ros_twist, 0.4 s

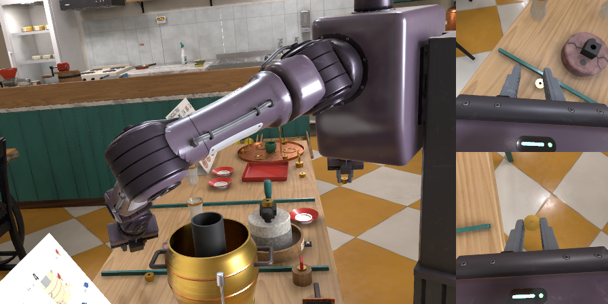R 300 -433 86, 22 -45 -87, -90 -45 0, 24. L 570 255 121, 59 -38 -71, -55 -84 0, 34. Base. Camera -252 869 651, 59 -75 -30, -80 -60 -10

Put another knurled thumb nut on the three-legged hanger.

right_twist: {linear: {x: -0.001, y: 0.003, z: 0.002}, angular: {x: 0.00, y: 0.00, z: 0.00}}
right_gripper: {position: 0.014}
left_twist: {linear: {x: -0.022, y: -0.005, z: -0.106}, angular: {x: 0.00, y: 0.00, z: -0.68}}
left_gripper: {position: 0.034}
cmd_vel: {linear: {x: 0.000, y: 0.001}, angular: {z: 0.001}}
